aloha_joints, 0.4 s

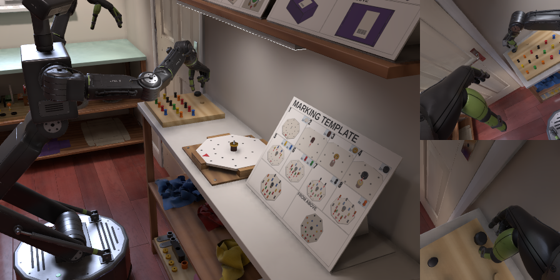R joints 80 3 -60 56 52 -73 18, 651 32 68, 0 -1 -100, 89 46 0, 29, tips 15 16 124, 15 77 125, 6 44 75, -10 40 67, -21 39 60. L joints 147 51 -79 119 114 -106 73, 288 177 343, 0 0 -100, -100 0 0, 96, tips 15 12 123, 21 -106 124, 4 -106 125, -13 -107 122, -28 -104 102. Torso joints 326. Base. Camera -25 -1737 685, 35 84 -42, 92 -38 0
[2.559, 0.882, -1.377, 2.071, 1.996, -1.855, 1.273, 1.00, 0.015, 0.012, 0.123, 0.021, -0.106, 0.124, 0.004, -0.106, 0.125, -0.013, -0.107, 0.122, -0.028, -0.104, 0.102, 1.404, 0.053, -1.044, 0.976, 0.915, -1.276, 0.319, 0.30, 0.015, 0.016, 0.124, 0.015, 0.077, 0.125, 0.006, 0.044, 0.075, -0.010, 0.040, 0.067, -0.021, 0.039, 0.060, 0.326, 0.000, 0.000, 0.000]

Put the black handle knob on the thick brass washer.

[2.559, 0.881, -1.377, 2.071, 1.996, -1.855, 1.273, 1.00, 0.015, 0.012, 0.123, 0.021, -0.106, 0.124, 0.004, -0.106, 0.125, -0.013, -0.107, 0.122, -0.028, -0.104, 0.102, 1.377, 0.064, -1.088, 0.981, 0.921, -1.227, 0.335, 0.23, 0.015, 0.021, 0.124, 0.015, 0.073, 0.125, 0.006, 0.044, 0.075, -0.010, 0.041, 0.066, -0.021, 0.039, 0.060, 0.326, 0.000, 0.000, 0.000]
